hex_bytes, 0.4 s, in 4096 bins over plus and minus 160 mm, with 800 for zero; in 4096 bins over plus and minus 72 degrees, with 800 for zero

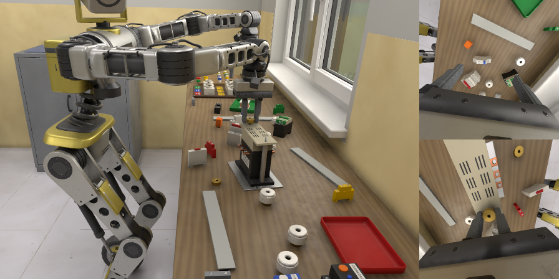R 136 341 980, 0 100 0, -99 0 -15, 27. L 153 277 1321, 0 100 0, 98 0 22, 110. Base. Camera 502, 1 39 92, 100 -3 0

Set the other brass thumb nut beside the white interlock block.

8008008007FC801302FF5800800800800800800000800800800
